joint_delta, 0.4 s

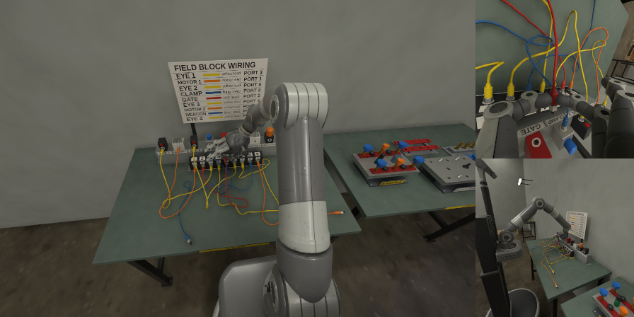R joints 6 40 4 91 18 69 -141, 648 127 142, -4 56 -83, -12 82 56, 5, tips 0 -17 157, 30 94 176, 0 12 159, -30 95 177. Torso joints 797. Base. Head -8 47. Camera 19 146 815, 67 -9 -73, -14 -99 0

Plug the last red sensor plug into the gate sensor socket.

R530572504413574495528495t500513493m500480486r500500500
